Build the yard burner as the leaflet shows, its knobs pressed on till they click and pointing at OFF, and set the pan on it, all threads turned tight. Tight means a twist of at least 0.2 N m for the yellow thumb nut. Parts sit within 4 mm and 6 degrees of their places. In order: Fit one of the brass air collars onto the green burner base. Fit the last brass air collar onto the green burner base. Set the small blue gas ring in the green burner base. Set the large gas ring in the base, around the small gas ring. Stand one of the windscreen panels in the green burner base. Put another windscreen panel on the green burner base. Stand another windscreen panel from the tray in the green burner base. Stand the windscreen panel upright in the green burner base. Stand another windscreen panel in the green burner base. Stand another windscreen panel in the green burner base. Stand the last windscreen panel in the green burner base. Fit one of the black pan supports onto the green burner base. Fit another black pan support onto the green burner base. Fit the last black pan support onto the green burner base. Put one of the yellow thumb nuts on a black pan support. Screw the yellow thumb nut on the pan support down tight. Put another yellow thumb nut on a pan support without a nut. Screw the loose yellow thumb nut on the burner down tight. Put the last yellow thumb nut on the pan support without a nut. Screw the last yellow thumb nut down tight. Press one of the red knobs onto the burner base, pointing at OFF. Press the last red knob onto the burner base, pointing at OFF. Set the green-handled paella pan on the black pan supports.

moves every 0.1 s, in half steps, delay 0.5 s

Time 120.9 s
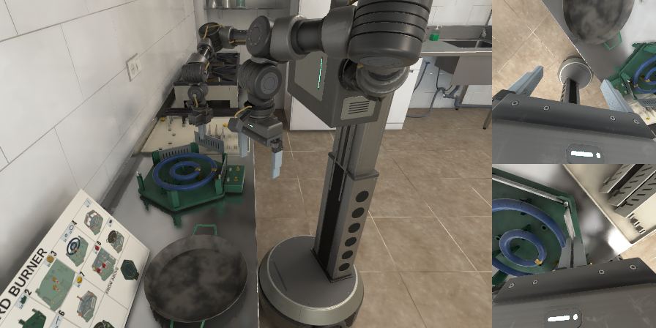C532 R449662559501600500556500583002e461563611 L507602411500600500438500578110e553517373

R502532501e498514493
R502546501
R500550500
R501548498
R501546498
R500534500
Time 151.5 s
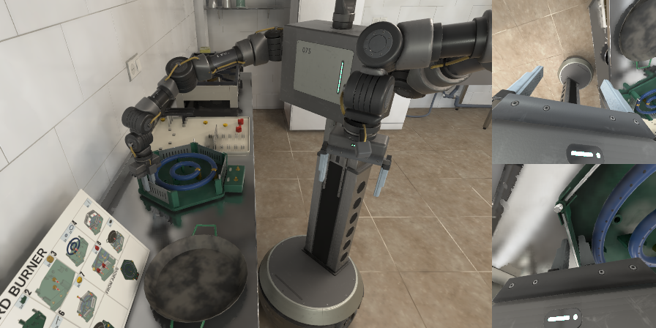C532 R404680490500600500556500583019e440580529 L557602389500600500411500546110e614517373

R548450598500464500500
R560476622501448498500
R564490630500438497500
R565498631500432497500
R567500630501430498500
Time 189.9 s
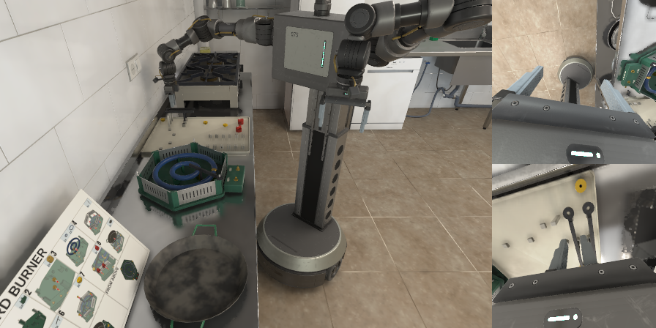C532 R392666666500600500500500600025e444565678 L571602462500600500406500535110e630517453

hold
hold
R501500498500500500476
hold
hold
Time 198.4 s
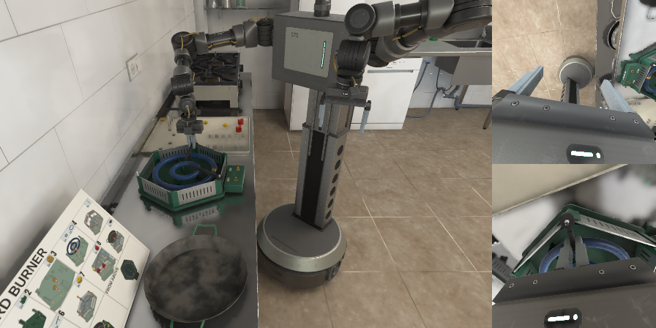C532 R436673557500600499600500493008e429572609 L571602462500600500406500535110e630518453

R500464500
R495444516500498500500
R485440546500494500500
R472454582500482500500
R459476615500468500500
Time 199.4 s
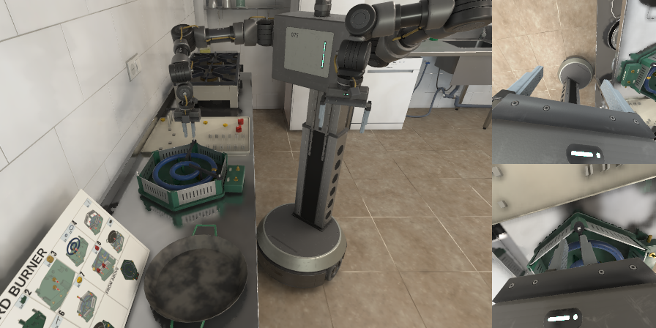C532 R432661567499600499600501501025e428566619 L572602462500600500406500535110e630518453

R450504641500442500500
R450506641502440501500
R450506641502436501500
R451506639502434501500
R452504637500430500500
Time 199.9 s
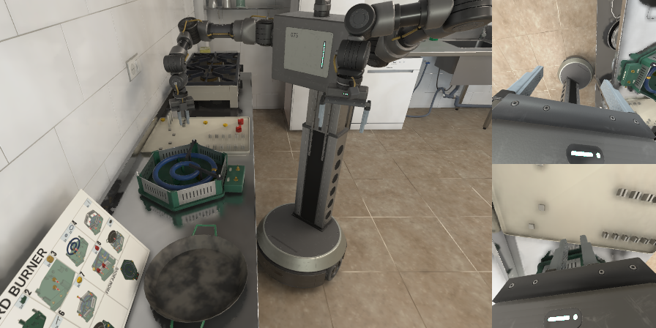C532 R420662600500600499591500542025e431563650 L571602462500600500406500535110e630518453

R452504637502426501500
R451504636502422501500
R455504627502428501500
R460504611500444500500
R468502587500464500500
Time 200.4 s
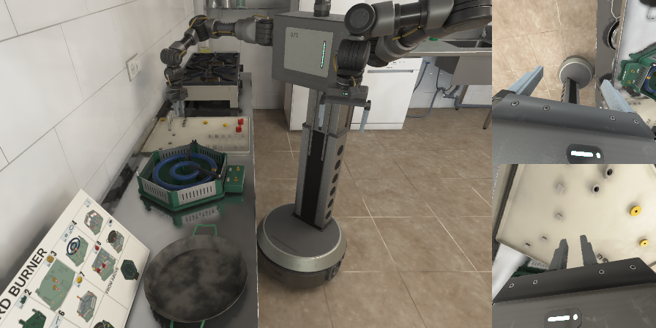C532 R407663634501600499558500582025e440563673 L571602462500600500406500535110e630518453

R476502564502480501500
R483500545
R488500531
R491500521
R493502515
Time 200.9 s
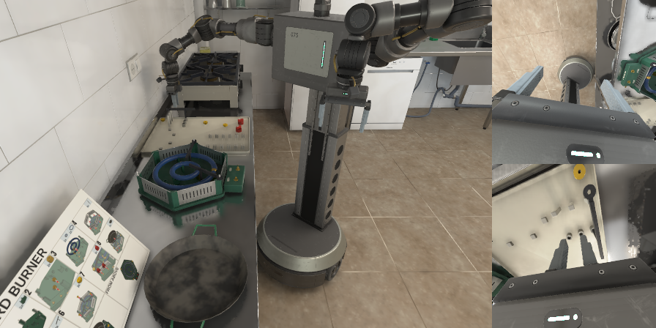C532 R396664665501600500506500600025e446564681 L571602462500600500406500535110e630518453

R497500510
R498500506
hold
hold
hold
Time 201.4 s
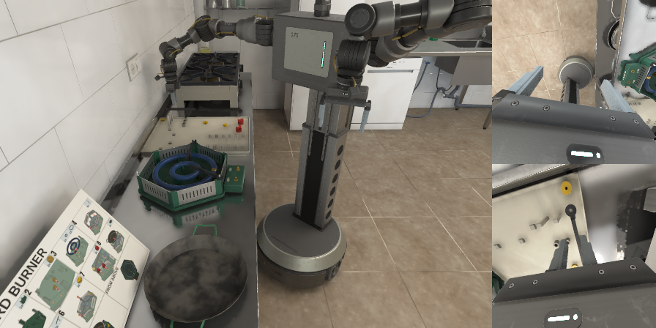C532 R393664674500600500501500600025e446565681 L571602462500600500406500535110e630518453

R499518502499500502500
R496536502
R496550502
R497552500500498500500
R500544500
R500532500
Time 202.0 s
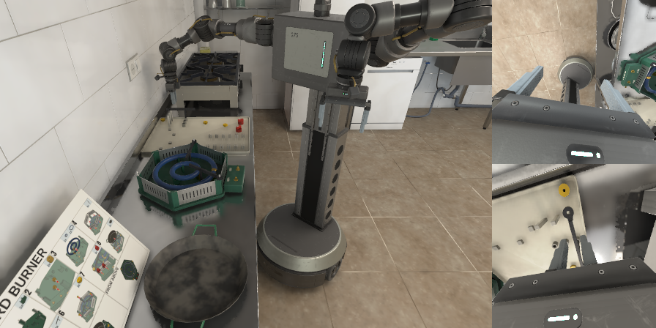C532 R392665675500600501501499600025e446565680 L571602462500600500406500535110e630518453

R501516498
hold
hold
R500498500500500500476
hold
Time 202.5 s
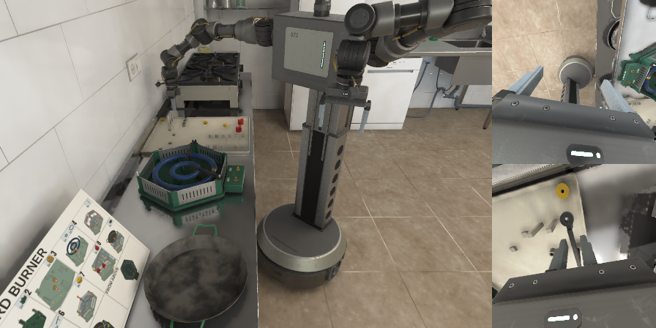C532 R391675676500600500500500600025e442568675 L571602462500600500406500535110e630518453

hold
hold
hold
hold
hold
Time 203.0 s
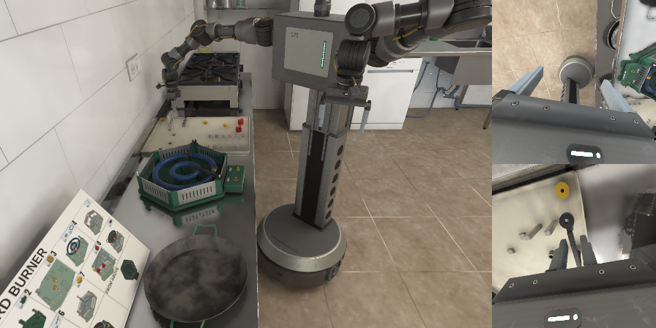C532 R392677676500600500500500600025e442569675 L571602462500600500406500535110e630518453

hold
R502478501
R502454501
R508428496
R523414490
R545412481
R561420474
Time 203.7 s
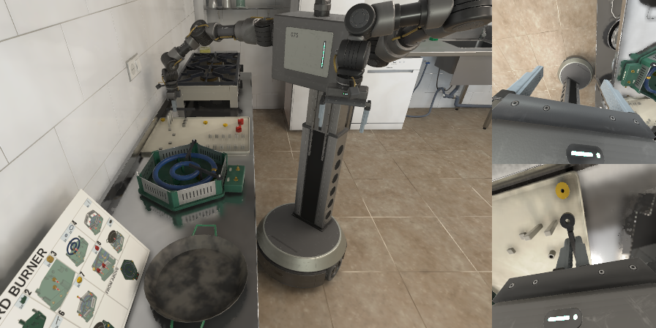C532 R391677675500600500500500600008e442569675 L571602462500600500406500535110e630518453

R564438473498500499500
R554454476
R540468481
R528478486
R520486490e510494510
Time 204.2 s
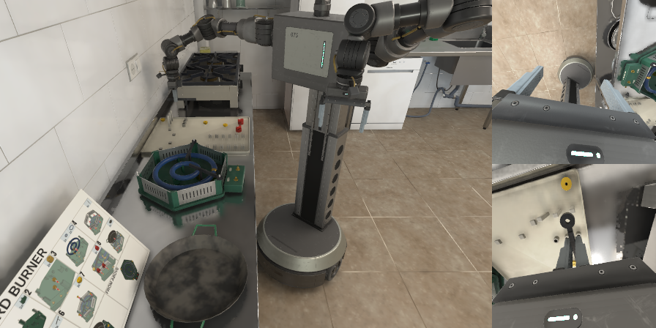C532 R397659673499600500500500600008e449564685 L571602462500600500406500535110e630518453

R515490494e508488506
R509492495e500488503
R508494496e502492501
R505496496e502494501
R504496498e502494501
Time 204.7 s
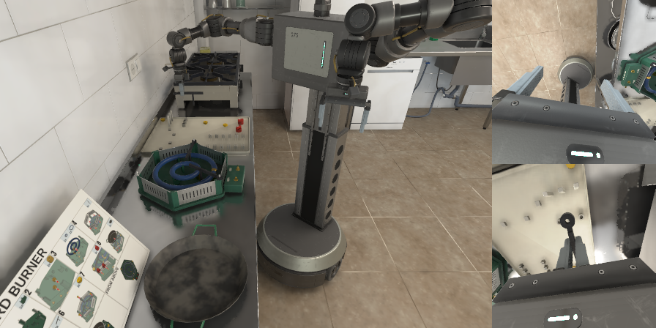C532 R408650669500600500500500600008e458563695 L571602462500600500406500535110e630518453

hold
hold
hold
hold
B500500503
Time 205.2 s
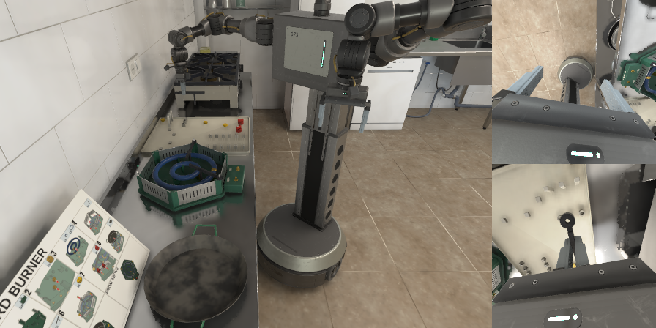C532 R410649668500600499500501600008e460561696 L571602462500600500406500535110e630518453

B500500512
B500500525
R501498496 L504500498 B500500539
B500500551
R502496494 B500500561
L504502498 B500500568
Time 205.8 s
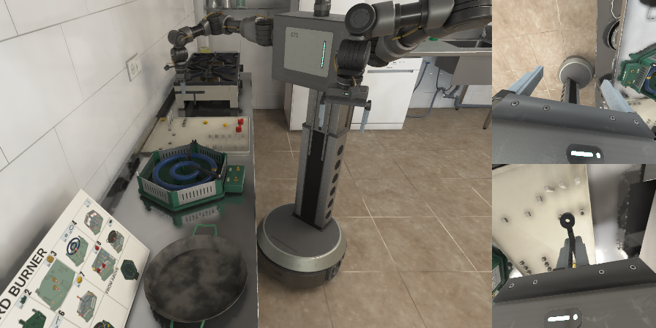C532 R409649667500600499499501600008e459561696 L572602462500600500406500534110e631518453

R501498498 B500500573
B500500576
R500498500 B500500577
R501498498 B500500575
B500500571
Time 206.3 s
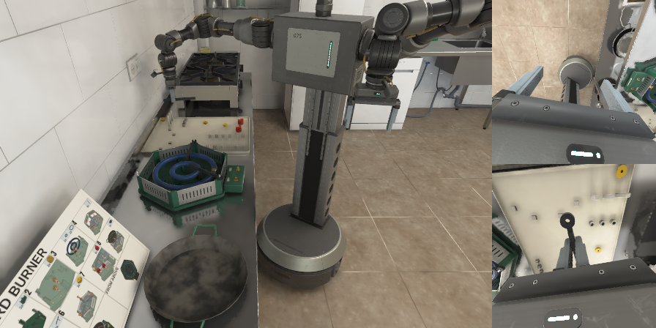C532 R399649635500600499482501598008e445561676 L595602462500600500402500517110e652518462

R502498501 B500500564
B500500556
B500500545
L499498502 B500500533
R499500504 B500500519
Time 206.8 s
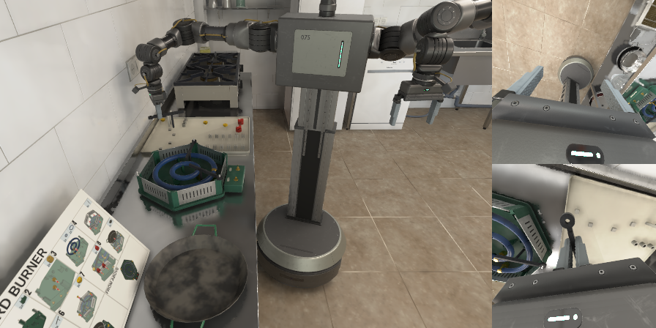C532 R395649583500600499455501589008e428561634 L631602471500600500401500489110e685518487

L497498500
R498500506 L496500499
L497500500
hold
hold
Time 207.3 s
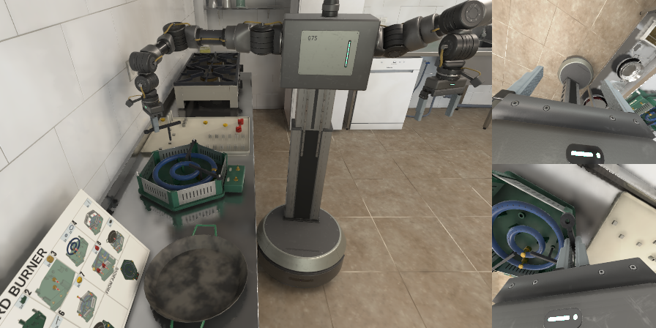C532 R400649551500600500441500580008e423561604 L652602481500600500404500472110e704518508

hold
R503500480
R503506457500502500500
R505512428500506500500
R508516411500510500500
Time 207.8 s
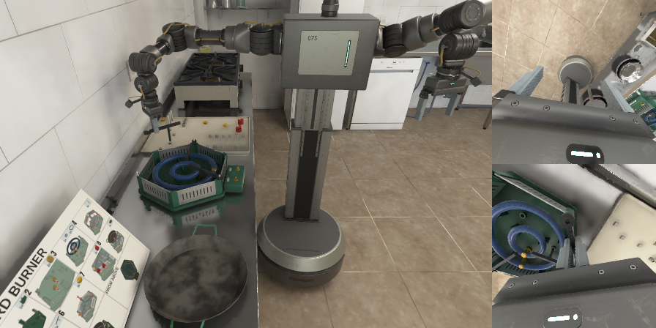C532 R399649551500600499440501580008e423561603 L652602482500600500404500472110e705518510

R510518392500514500500
R512518380502516501500
R511518385502518501500
R511516395500516500500
R506514416500512500500
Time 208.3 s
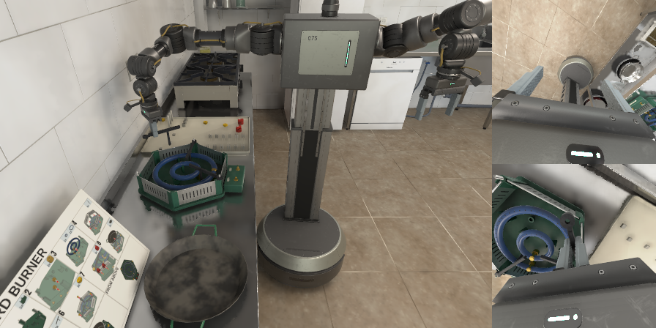C532 R400651541500600499442501582008e422561596 L652602482500600500404500472110e705518509

R506512436500508500500
R504510455
R504508468
R503508480
R501506488
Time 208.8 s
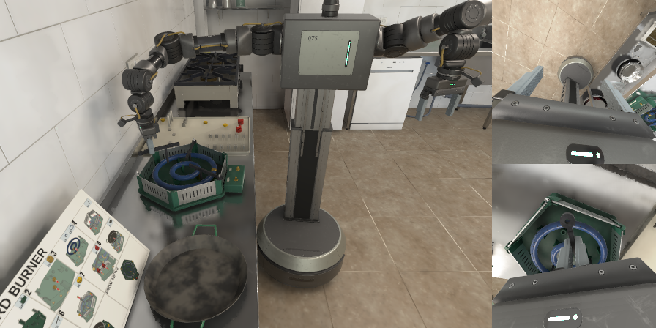C532 R403655514500600500454500589008e422565570 L652602481500600500404500472110e705518510

R500506493
R500504497
R501504498
hold
hold
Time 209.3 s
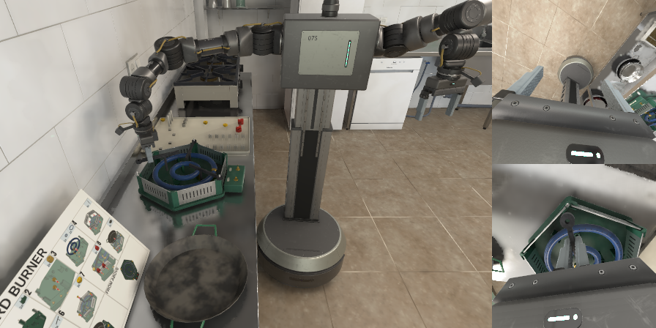C532 R404658505500600500456500590008e424567558 L652602482500600500404500472110e705518509

hold
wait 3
R494506501
R487514500
R483520499501500498500
R484520498
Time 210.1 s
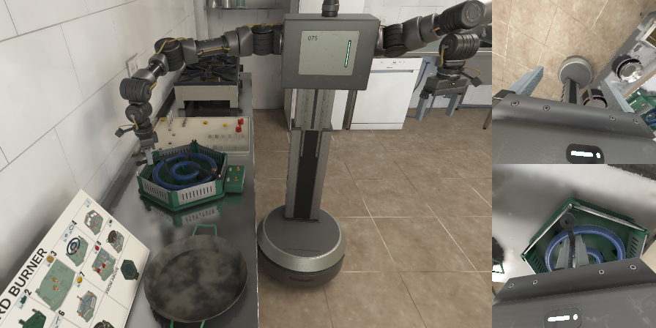C532 R404659504500600500456500590008e425568557 L652602482500600500404500472110e705518509

R488518499
R496514499
R500506500
hold
hold
hold
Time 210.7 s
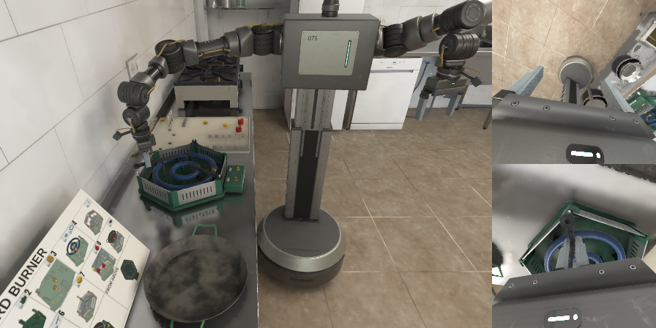C532 R401663504501600500456500590008e426570554 L652602482500600500404500472110e705518510

hold
hold
hold
R503498500
hold
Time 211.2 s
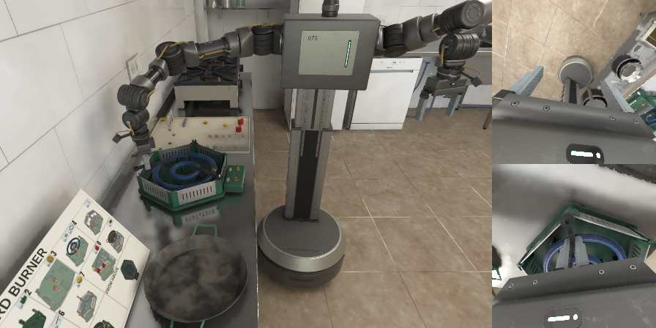C532 R400665504500600500456500590008e426571553 L652602482500600500404500472110e705518510

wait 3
R500502500
R499508502
R499510502
R502510501
R501510498
R501510498
R500510500
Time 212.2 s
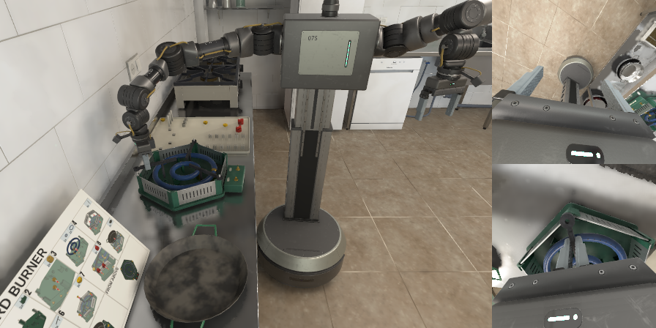C532 R400666504500600500456500590008e426571552 L652602482500600500404500472110e705518509

R502510501
R502510501
R502510501
R500510500
R500510500
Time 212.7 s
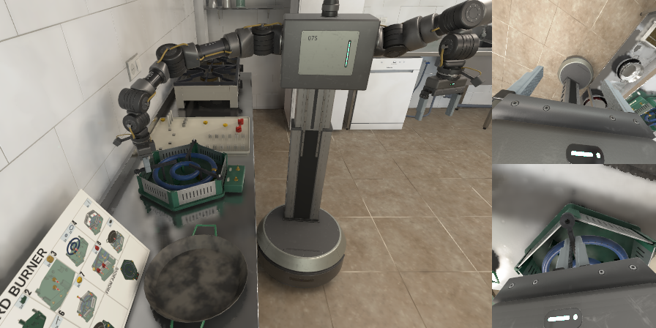C532 R400669504501600500456500590008e427573551 L652602482500600500404500472110e705518509

R502506501
hold
hold
hold
R500500500500502500517
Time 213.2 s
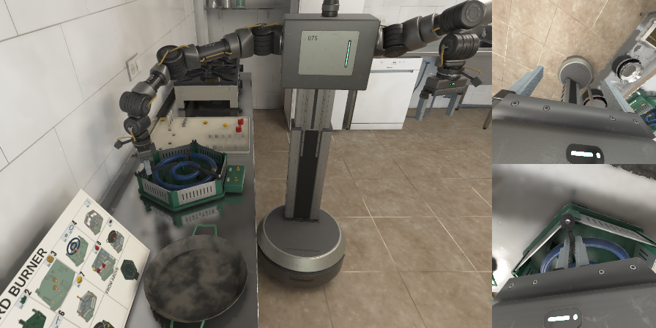C532 R400672504500600500456500590008e427575551 L652602482500600500404500472110e705518509

hold
hold
hold
R500488500
R500468500
R506452505
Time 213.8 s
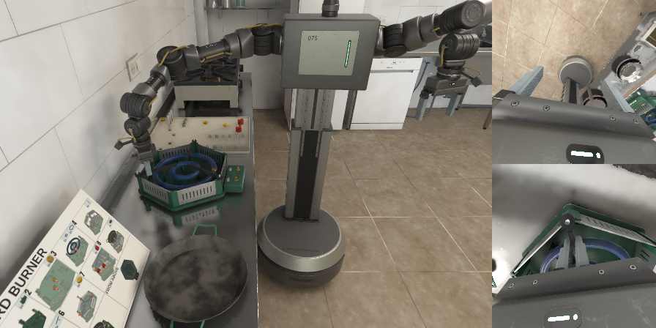C532 R400672504500600500457500590013e428575551 L652602482500600500404500472110e705518509

R520448510
R531458516
R533474516
R529488515
R523496510
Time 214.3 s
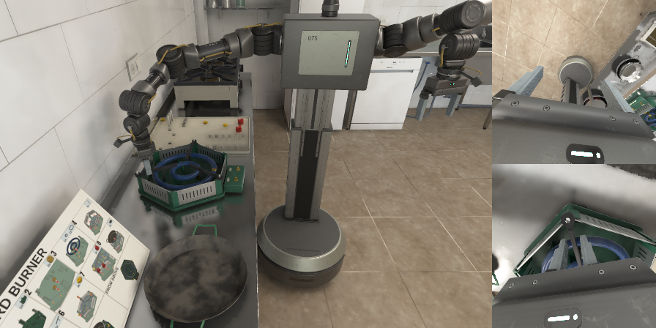C532 R400669504500600500457500590025e427574551 L652602482500600500404500472110e705518509

R517498508
R512500504
R508500503
R506500502
hold
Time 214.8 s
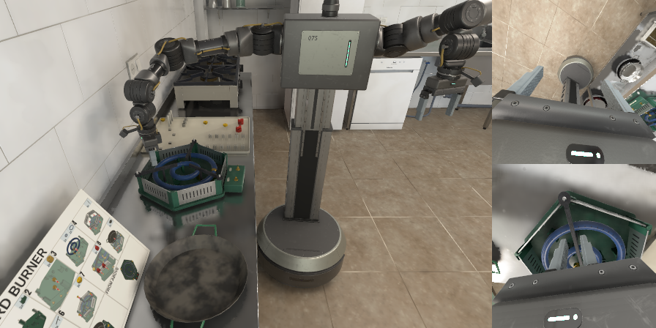C532 R407661507500600500457500590025e424569560 L652602482500600500404500472110e705518509

R502500501
hold
hold
B497500501
B489500504
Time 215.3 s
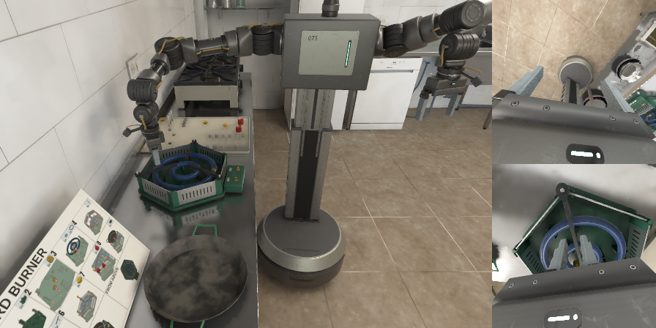C532 R409661508500600500457500590025e423569562 L652602482500600500404500472110e705518509

B477500508
B465500512
B454499515
B446499518
B439499520
B435499520
R501500498 B433499521
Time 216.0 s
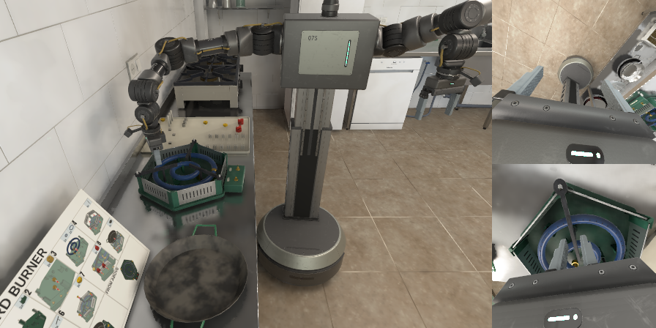C532 R410662510500600501456499590025e424569565 L653603486500600501404500471110e706518515

B436499521
B439499520
B443499519
R498502499 B451499516
B461499513
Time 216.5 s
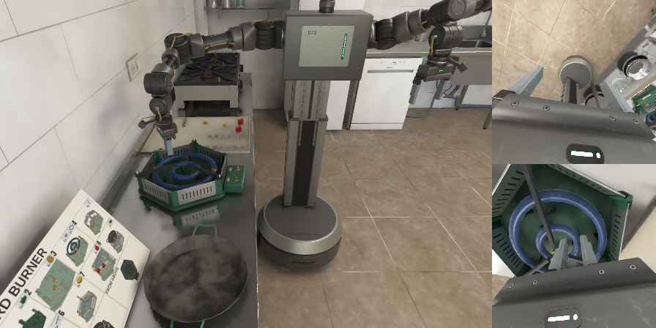C532 R418661529500600500450500587025e429569584 L663602521500600500406500465110e713518553

B472500508
B484500504
B495500498
B500500486
B501500469
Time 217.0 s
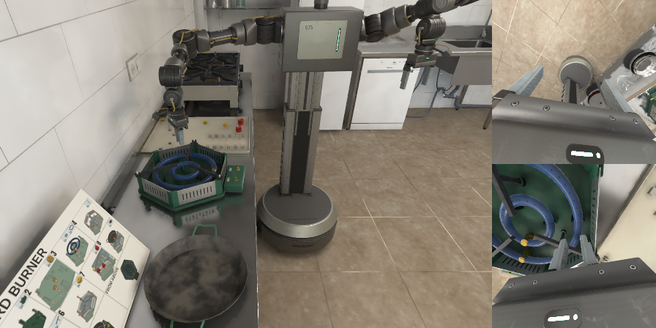C532 R426661549500600500444500583025e432569604 L670602559500600500409500458110e718518594

R496500502 L497500498 B501500452
R494500508 B500500441
B499500433
L496498502 B500500431
B500500434
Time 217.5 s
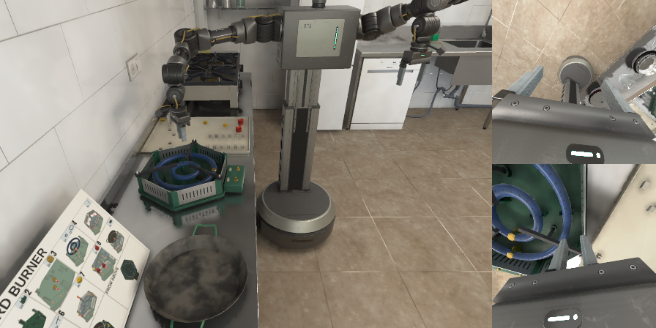C532 R426661556500600500444500583025e431569611 L670602567500600500409500458110e717518602

B500500442
B500500454
L503500502 B500500469
R501498498 L503498502 B500500486
R504498495 L506500502
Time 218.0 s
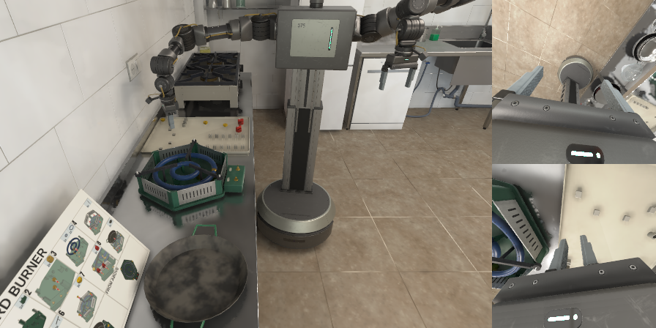C532 R405661594500600500463500593025e423569646 L645602550500600500402500478110e700518574

hold
L504502498
hold
hold
hold
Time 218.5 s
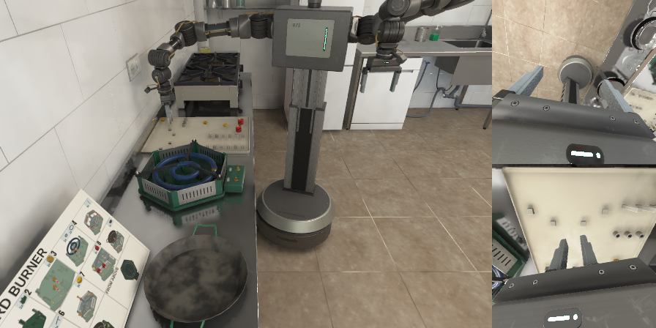C532 R396661621501600500477500597025e422569670 L627602543500600500400500493110e685518558

hold
hold
R506502522500500500511
R506508548500502500500
R505514575500512500500
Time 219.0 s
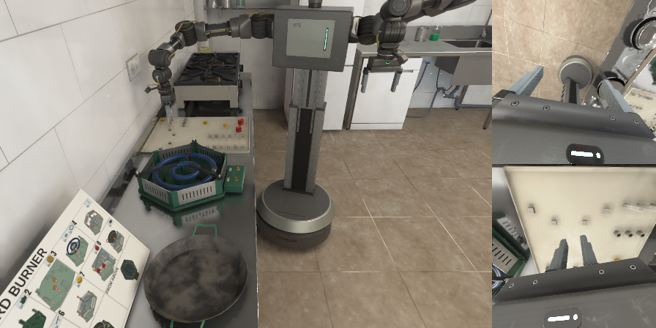C532 R397661619500600500477500597025e422569669 L628602542500600500400500493110e686518559

R504514584499528502500
R503512575500550503500
R500508556499570504500
R498508542498582503500
R496508538498584503500
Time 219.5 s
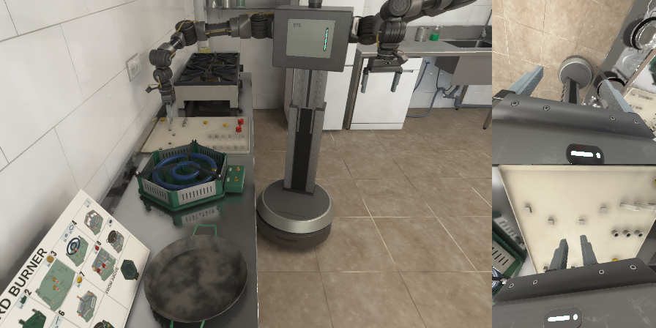C532 R397662623500600500477500597029e422568673 L628602542500600500400500493110e686518559

R493506538498584503500
R491506538496584505500
R491506538496584505500
R490506535496584505500
R489506534495584504500
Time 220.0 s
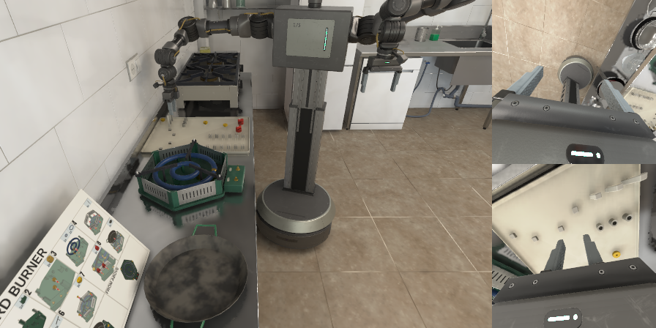C532 R397665639498600500521501598036e423566687 L628602543500600500400500493110e686518559

R487506533494584505500
R486506535495584504500
R484504533492584504500
R481504531492584504500
R481504531492584504500
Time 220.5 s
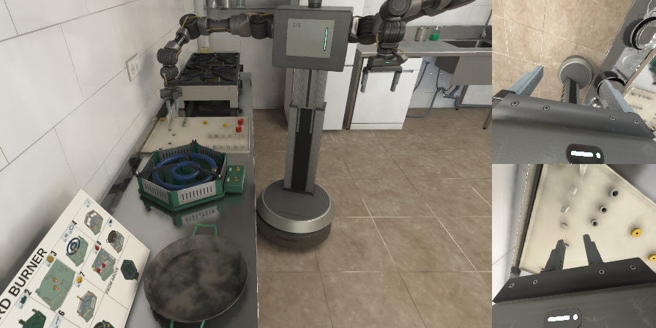C532 R395667649494600500580505560036e424564693 L628602543500600500400500493110e686518559

R480504525492582504500
R480504525492582504500
R479504524489584504500
R478504526489584504500e505504514 Le500500500
R479504524488584506500
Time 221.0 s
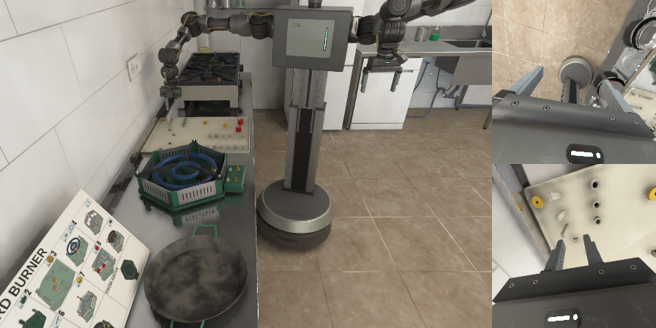C532 R391668657490600499599509493036e425562698 L628602543500600500400500493110e686518559

R480504520488582506500
R479506524488580503500
R477508523488574503500
R471512531490560503500
R466518537493544502500
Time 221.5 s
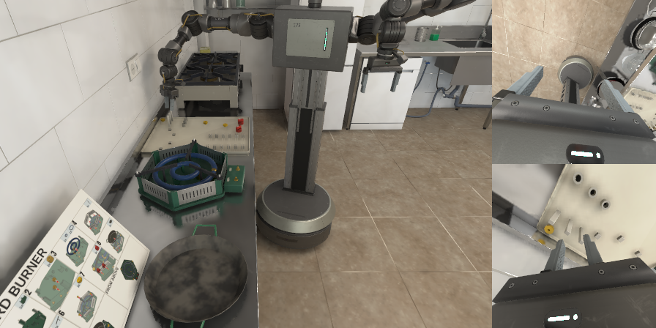C532 R386669663487599499571509430036e426561700 L628602542500600500400500493110e686518559

R468524538496524502500
R474526530
R481524521
R489522511
R496516505
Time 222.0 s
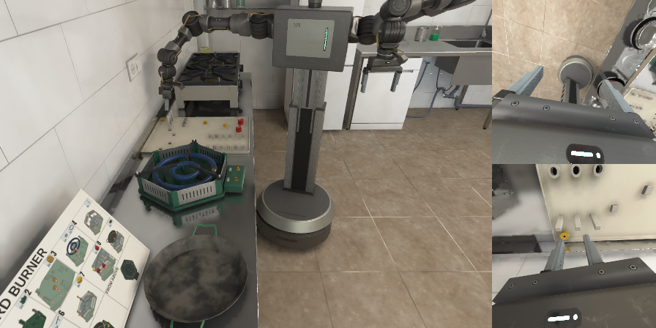C532 R380671669483599499515502401036e427562701 L628602542500600500400500493110e686518559

R500512503
R500506500
R500506500
hold
hold
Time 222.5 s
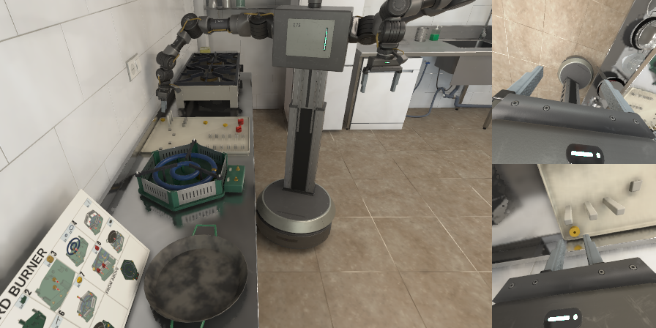C532 R374677675483598499504500400036e426565698 L628602543500600500400500493110e686518559

hold
R494518498
R487536497
R485554496501500498500
R485556496
